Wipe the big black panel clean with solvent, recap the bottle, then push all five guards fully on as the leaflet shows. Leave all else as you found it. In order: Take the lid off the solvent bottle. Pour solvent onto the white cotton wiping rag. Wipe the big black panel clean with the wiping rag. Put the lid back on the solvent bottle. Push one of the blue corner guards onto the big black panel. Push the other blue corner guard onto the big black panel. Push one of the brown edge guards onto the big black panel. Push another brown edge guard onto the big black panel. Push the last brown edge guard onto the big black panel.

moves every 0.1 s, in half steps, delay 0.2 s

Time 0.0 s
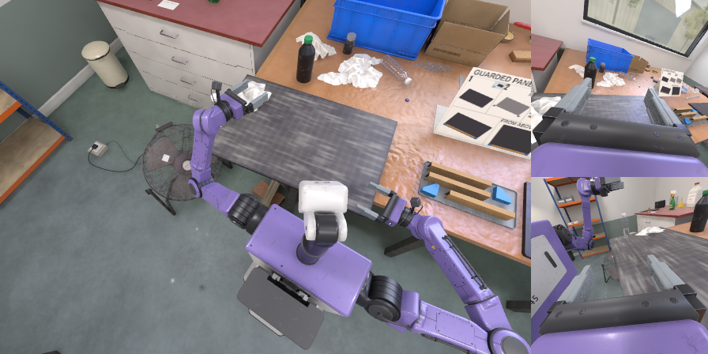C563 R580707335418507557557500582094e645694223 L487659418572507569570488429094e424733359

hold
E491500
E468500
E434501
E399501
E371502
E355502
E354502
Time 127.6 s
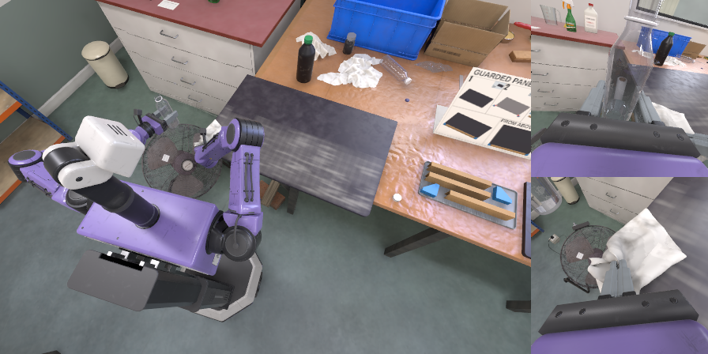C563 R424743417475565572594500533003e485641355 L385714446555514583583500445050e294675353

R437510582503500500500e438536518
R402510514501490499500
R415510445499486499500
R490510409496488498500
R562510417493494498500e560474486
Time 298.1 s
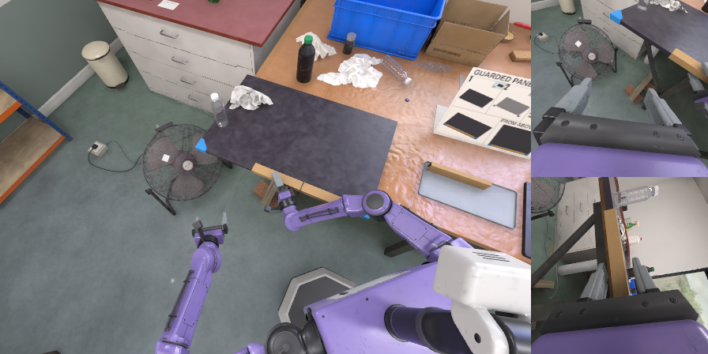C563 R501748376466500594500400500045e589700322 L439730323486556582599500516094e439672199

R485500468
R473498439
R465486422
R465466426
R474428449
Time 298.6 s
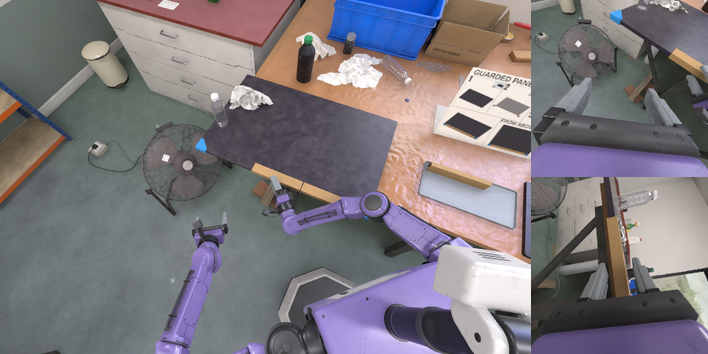C563 R498747368466500594500400500045e586700320 L439730323486556582599500516094e439672199

R488396471
R505378489e520426542
R526384496498500500500e539428547
R565416501489500506500e571438554
R606450507477502511497e606448560
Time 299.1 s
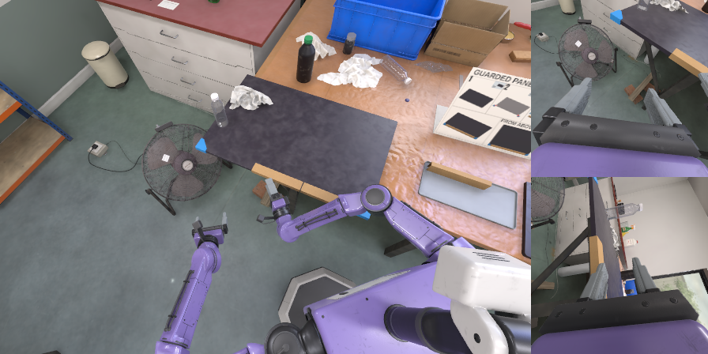C563 R496728361465500594500400500045e587688326 L439730323486556582599500516094e439672199

R643482514470502514500e642464558
R664496515466502515500
R672504516466502515500
R674508513466502517500
R672508514466502517500e700486487
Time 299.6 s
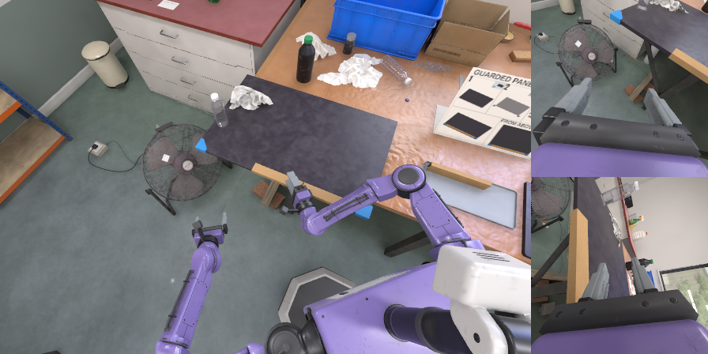C563 R523722363464516592509403521042e616680337 L439730323487556582599500516094e439672199

R672510514466502517497e707488462
R670508518464502517500e708492432
R669510520464502517500
R666508529464502517500
R666510533466500517500
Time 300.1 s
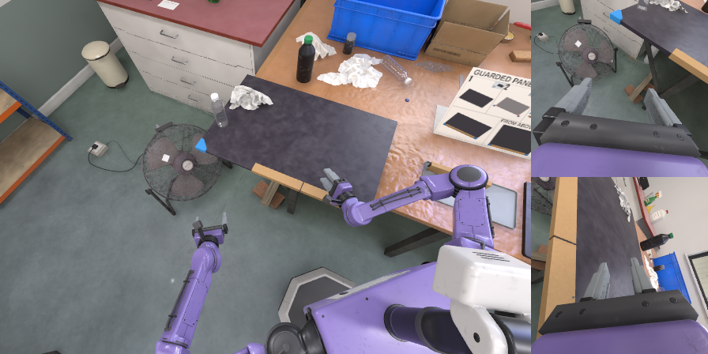C563 R559723366462534586520412544039e659677328 L439730323486556582599500516094e439672199

R670508532466500515500
R675508525464500515500
R677506507464500517497
R673506491466500519500e570492316
R651504484470500516500e541474351 Le500504500
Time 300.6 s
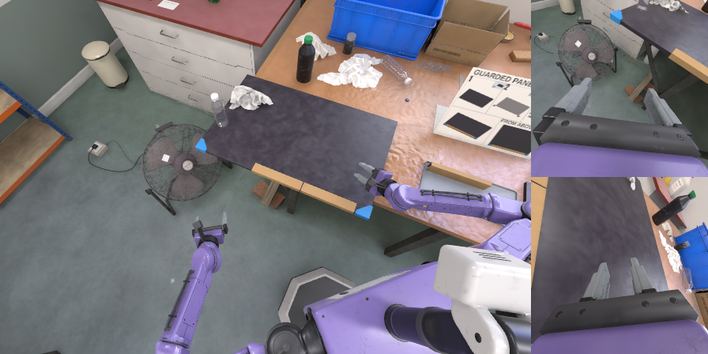C563 R592725372458550576528427563039e686674301 L439730323487556582599500516094e439672199

R630502487475500512500e519456394 Le500506498
R610502494477500509500
R605504501479500509500e502458447
R606504505479502509500e501488453
R606502505479500511497e502518455
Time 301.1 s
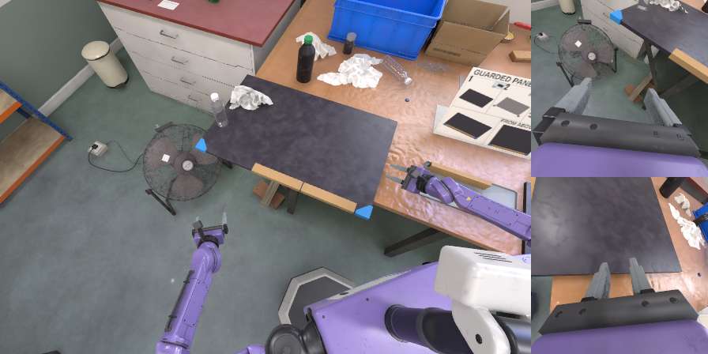C563 R624726369452560564535446577036e696666269 L439730323486556582599500516094e439672199

R616502505475500512497
R634504505472498514500
R652504506468498517500
R663504507466498517500
R665504507466498517500e502506540
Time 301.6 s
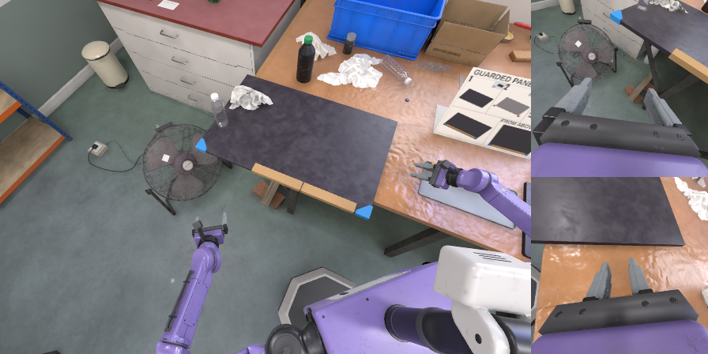C563 R651727370447567553540465585033e696671262 L439730323486556582599500516094e439672199

R667504508466500515500e499496563
R657504508468500515500
R643502508469500512500
R612502506475500510500
R579502505482500505500
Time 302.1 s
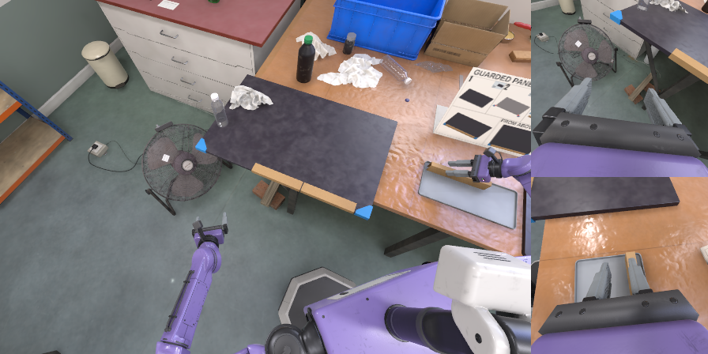C563 R685727372438570536542491590033e696671273 L439730323486556582599500516094e439672199

R545504504490500501500
R520504501
hold
hold
hold
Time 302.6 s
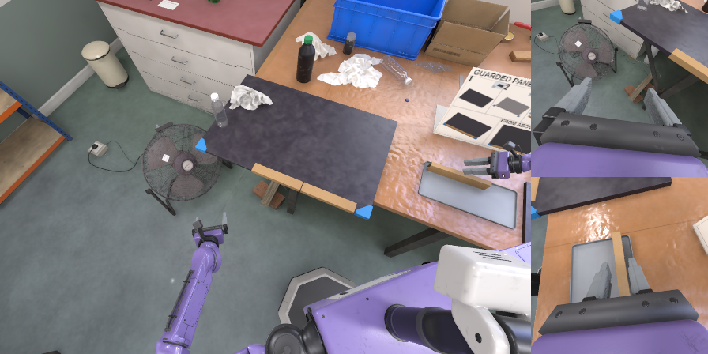C563 R696728372436570530542499591033e694672282 L439730323486556582599500516094e439672199

hold
hold
hold
hold
R500524500
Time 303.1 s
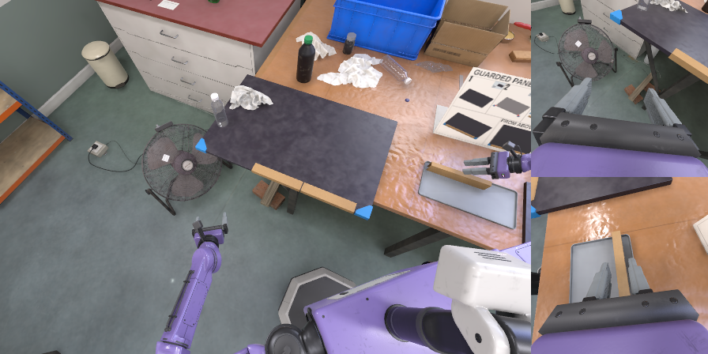C563 R696728372436571530542499591033e694672282 L439730323486556582599500516094e439672199

R500548500498500500500
R500564500
R502562500
R502554500
R500544498
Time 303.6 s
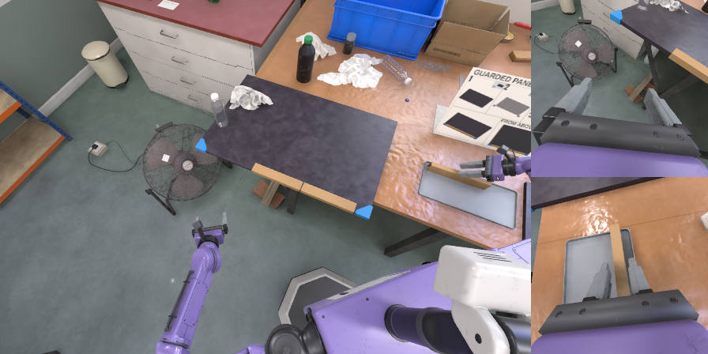C563 R696737372436571529542501591033e693673286 L439730323486556582599500516094e439672199

R500532500
R500520500
R500510500
R500504500500500500467
hold
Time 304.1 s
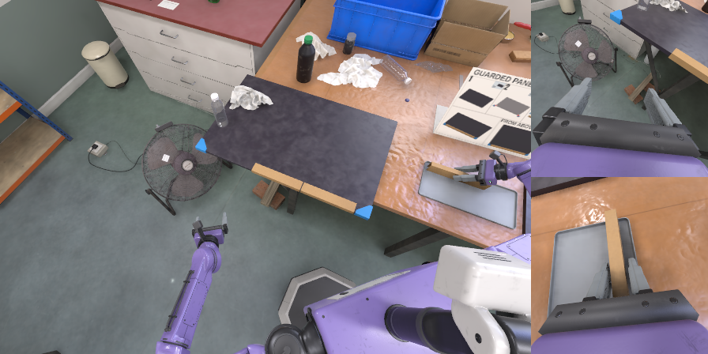C563 R696743372436571530542500591033e692674289 L439730323486556582599500516094e439672199

hold
hold
hold
hold
hold
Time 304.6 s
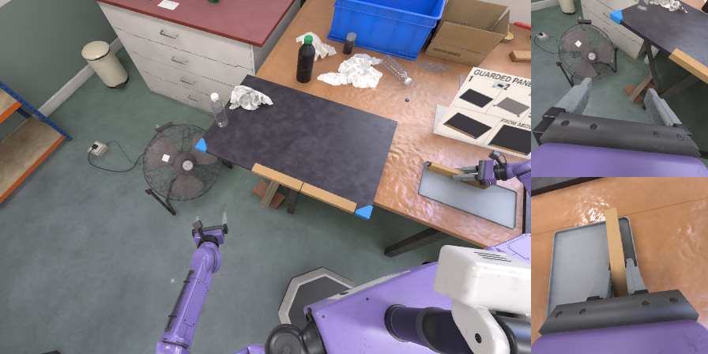C563 R696744372436571530542500591025e692674289 L439730323486556582599500516094e439672199

hold
R500494500
R500464500
R498428500
R492406501
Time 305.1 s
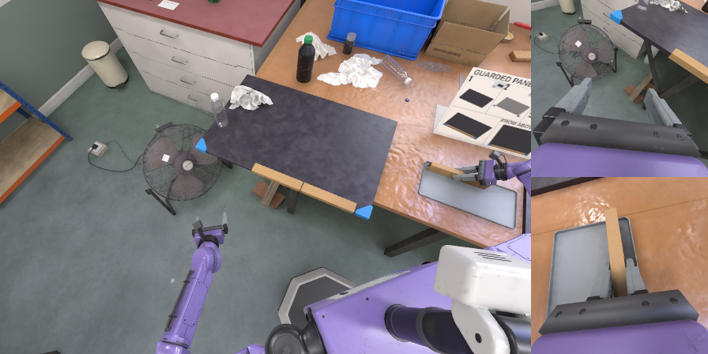C563 R696742372436571529542501591025e692674288 L439730323486556582599500516094e439672199

R480406503504500497500
R445434514512504488500e514486441 Le498500500
R411462525523510478500
R378486534530514471500
R362494538536516469500
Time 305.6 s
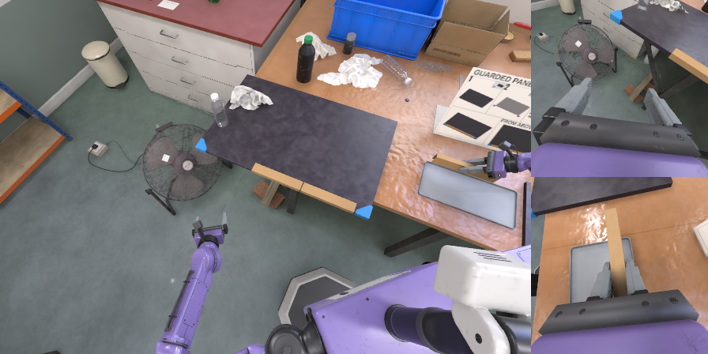C563 R691727374439572533543495590025e694672280 L439730323486556582599500516094e439672199

R354498539538516468500
R356500539538514466500
R364500536534514469500
R371498533532512471500e496476531
R377500530531512475500
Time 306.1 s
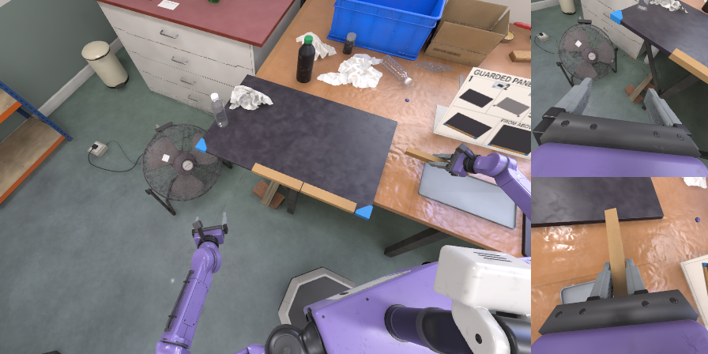C563 R660726383465573559547459578025e696670270 L439730323486556582599500516094e439672199

R379502530529510476500
R379500532531510473500
R374500534532512471500
R366498536536514469500
R358494537538516468500
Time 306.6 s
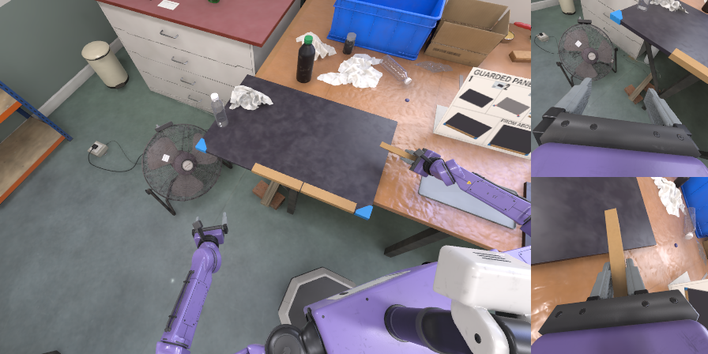C563 R635726389484563576542435563025e694671284 L439730323486556582599500516094e439673199

R354492537538516466500
R354494537538516466500e387548658
R354496535537516464500 Le496496503
R353496533537516464500
R351494532537516464500
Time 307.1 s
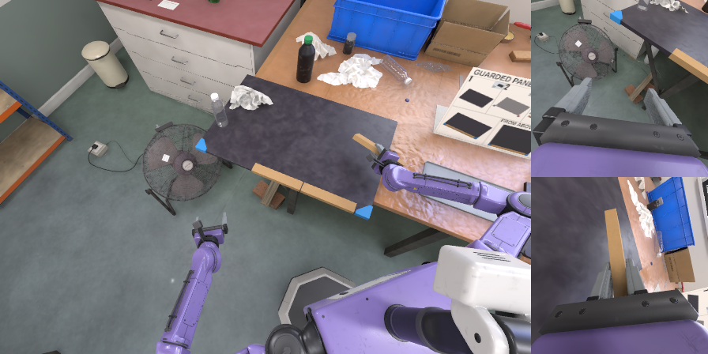C563 R604725397505541591530413538025e675679315 L439730323486556582599500516094e439673199

R351494532537516464500
R353494529536516467500e308530570
R364494526532514469500e318526544
R382496521528512472500
R413496517521508479500
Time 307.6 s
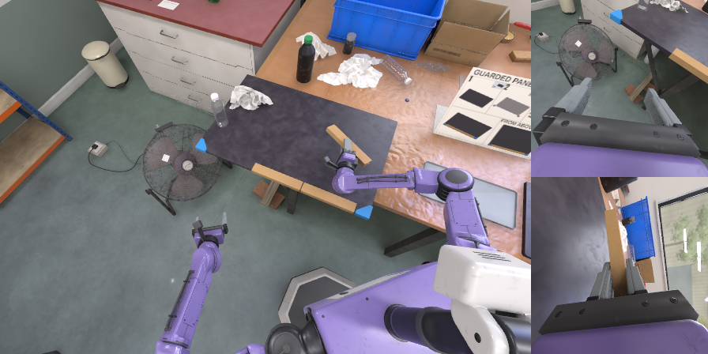C563 R573723404523513596510401511025e637686335 L439730323486556582599500516094e439672199

R443496510514506486500
R470498504
R488500502503502495500
hold
R502500502500500498500
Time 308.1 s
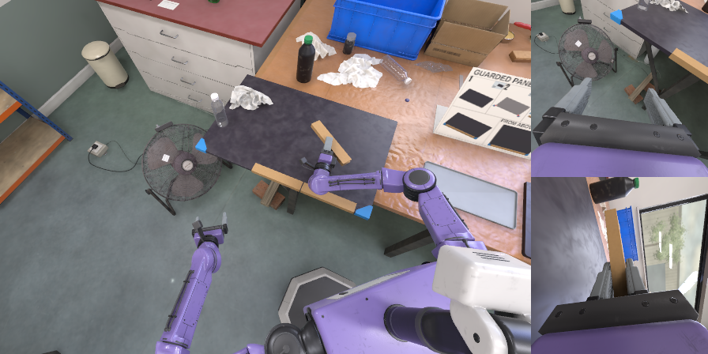C563 R561723406528500596501400500025e619688336 L439730323486556582599500516094e439672199

hold
hold
B500500501
B502500507
B506500519
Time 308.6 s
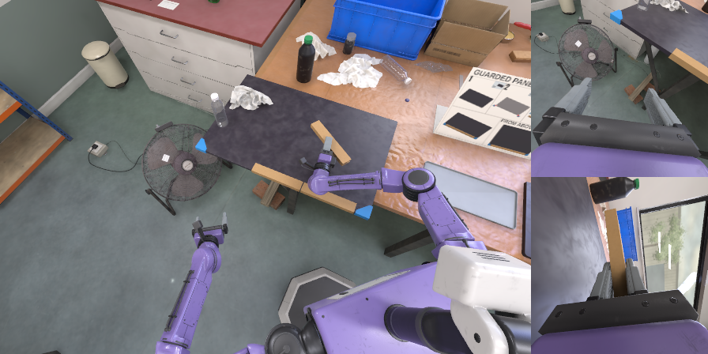C563 R561723406528500596500400500025e619687336 L439730323486556582599500516094e439672199

R498500498 L498500498 B511500533
R494502501 B516501543
R494502501 B519501552
B522501560
L500500498 B524501567
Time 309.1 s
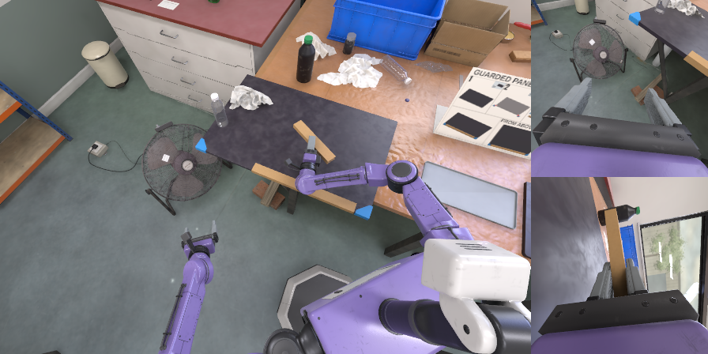C563 R534723409514500599500400500025e602688347 L425730309475556579596500530094e442672186

R498498498 B526501574
B526501575
B526501575
B525501572
B523501568
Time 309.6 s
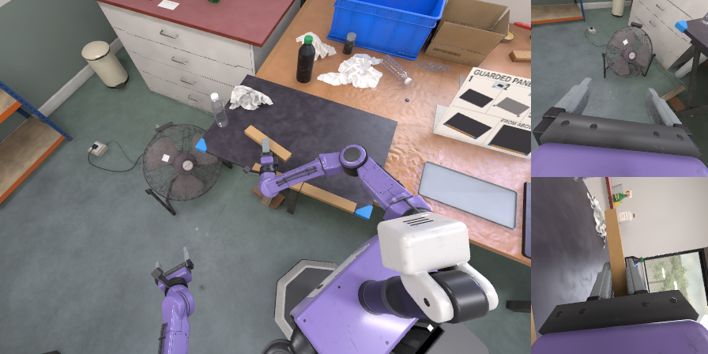C563 R481723404488500599500400500025e563688362 L403730279455556570584500554094e452672165

B520501560
B516500551
B512500539
R504498502 L502498501 B508500526
R505498503 L501498503 B504500514
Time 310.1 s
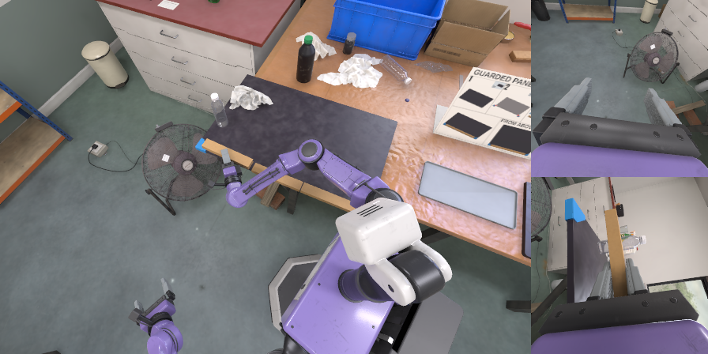C563 R444723392469500595500400500025e533688367 L392730254442556560572500569094e463672152

R507500504 L502498505
R505500503
L502498501
hold
hold
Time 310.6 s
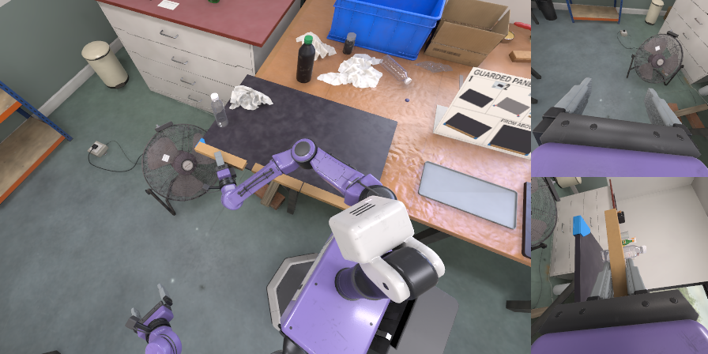C563 R441723390466500594500400500025e530687367 L391730252441556559571500571094e464672151

hold
hold
hold
R500534500
R499570502
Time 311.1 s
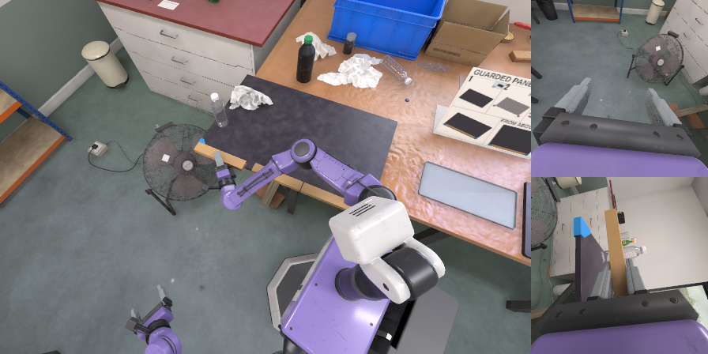C563 R441723390466500594500400500025e530687367 L391730251441556558570500571094e464672150

R497598501
R497598501
R498588499
R501574498
R501554498
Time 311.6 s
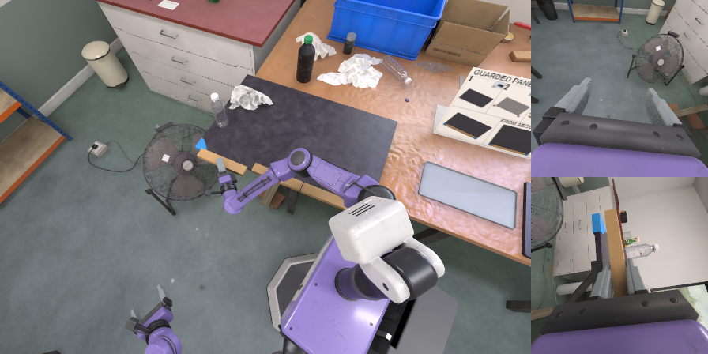C563 R440740390467500594500400500025e527697361 L391730251441556558570500571094e464672150

R501536498
R502518501
hold
hold
R500500500
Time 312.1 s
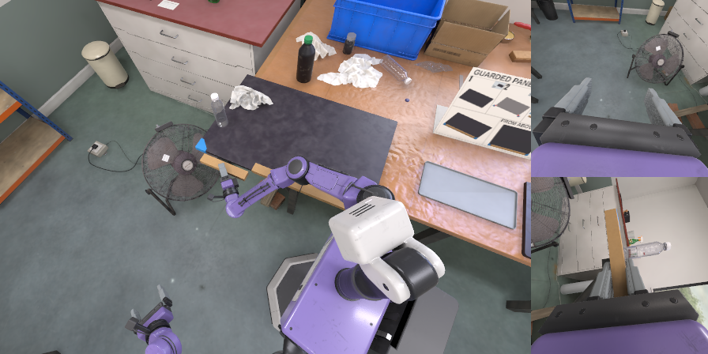C563 R440748390466500594500400500025e526701358 L391730251441556558570500571094e464672150

hold
hold
R504500502
R506500505501500503500e509506505
R509498509
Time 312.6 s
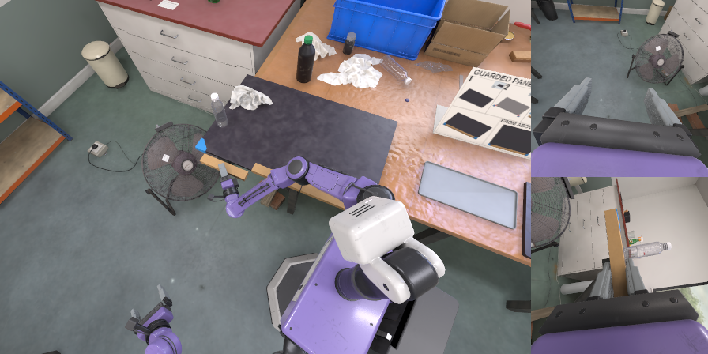C563 R440748390466500594500400500025e526701357 L391730251441556558570500571094e464672150

R510500512
R510498512
R509500514
R507500513
R506500514
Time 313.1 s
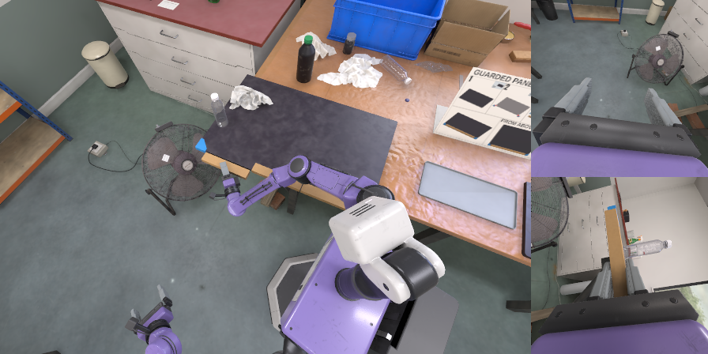C563 R442748392466500594501400500025e528701359 L391730251441556558570500571094e464672150

R507500513
R507500513
R507500513
R506500514
R506500514
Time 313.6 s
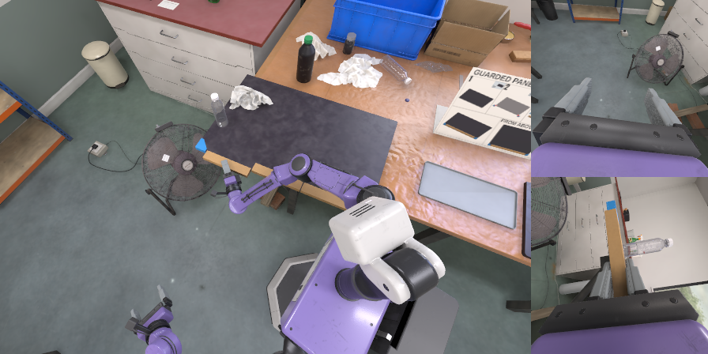C563 R444748395467500594500400500025e529701361 L391730251441556558570500571094e464672150

R506500514
R507500513
R507500513
R507500513
R506500514
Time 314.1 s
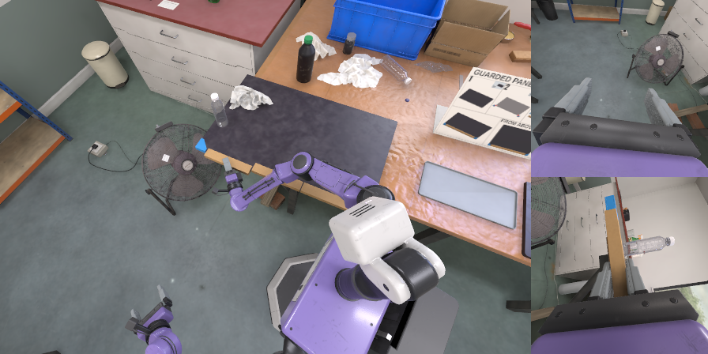C563 R445748398466500594500400500025e531701362 L391730251441556558570500571094e464672150

R506500514
R506500514
R507500513
R507500513
R507500513
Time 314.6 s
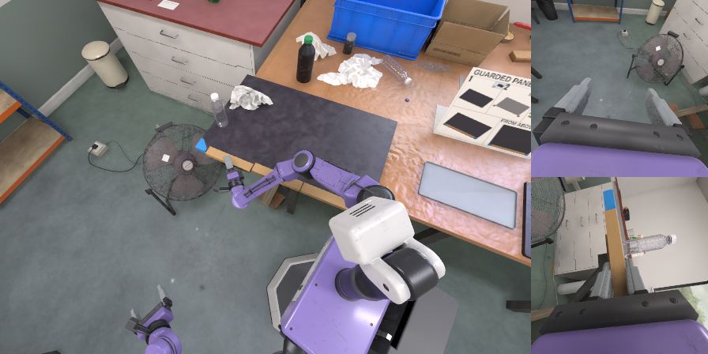C563 R446748401466500594500400500025e532700364 L391730251441556558570500571094e464672150

R507500513
R504500509
hold
hold
hold
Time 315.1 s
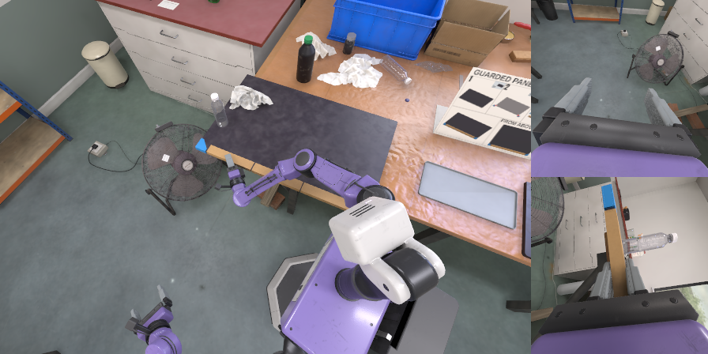C563 R447748402466500594500400500025e533700365 L391730251441556558570500571094e464672150

R502502505500500500520
hold
hold
R500500500
hold
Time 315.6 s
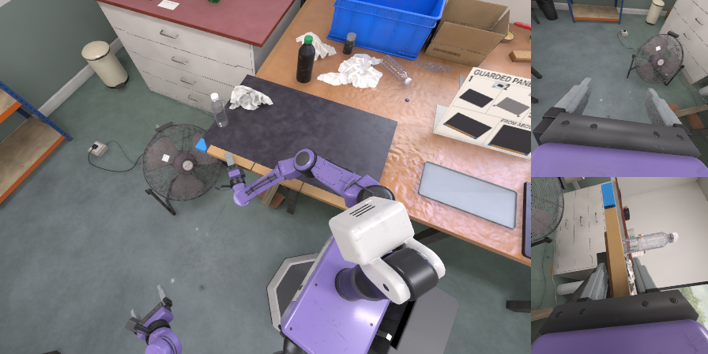C563 R447748403466500594500400500045e533700365 L391730251441556558570500571094e464672150

hold
R497498494
R485500469
R472498438500500500507
R460490413e461508459
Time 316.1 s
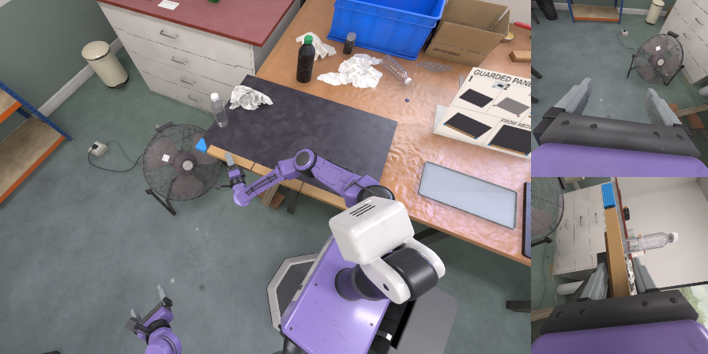C563 R447748402466500594500400500045e533700364 L391730251441556558570500571094e464672150

R454476403500500500521e457502457
R453454401e455490461
R453434401500500500516
R457424405
R462428417500500500505
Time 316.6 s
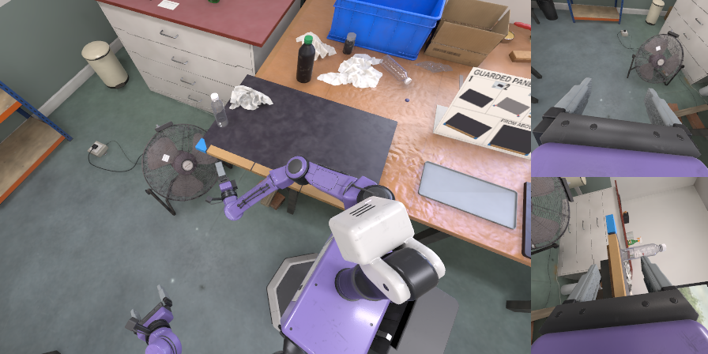C563 R437742382466500594500400500089e524699356 L391730251441556558570500571094e464672150

R472446438
R481464458
R491482479
hold
hold
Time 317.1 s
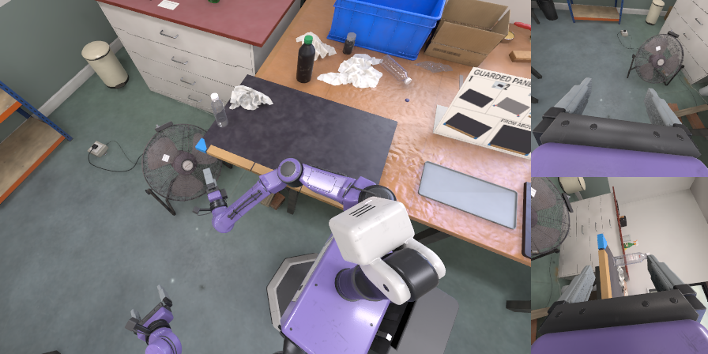C563 R431731369466500594500400500094e517693351 L391730251441556558570500571094e464672150

hold
hold
hold
hold
hold
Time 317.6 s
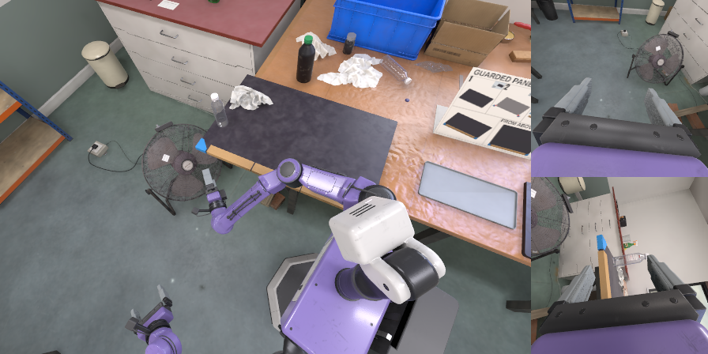C563 R431730369466500594500400500094e517693351 L391730251441556558570500571094e464672150

hold
hold
hold
hold
hold
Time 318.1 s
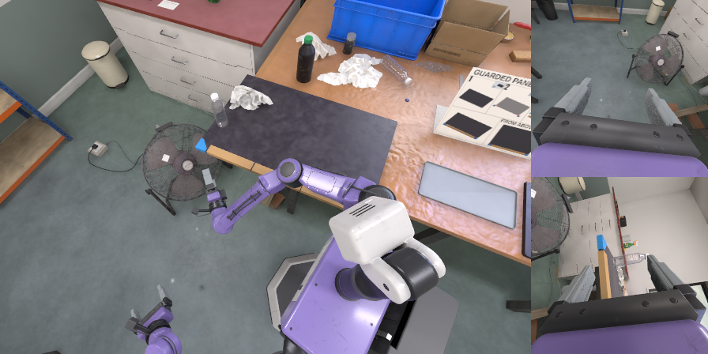C563 R431730369466500594500400500094e517693351 L391730251441556558570500571094e464672150

hold
hold
hold
hold
hold
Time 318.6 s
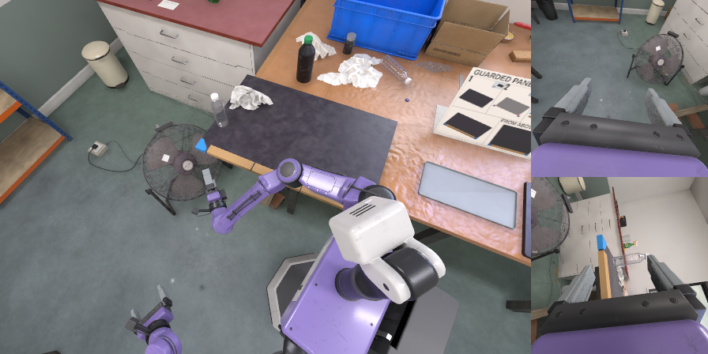C563 R431730369466500594500400500094e517693351 L391730251441556558570500571094e464672150

done
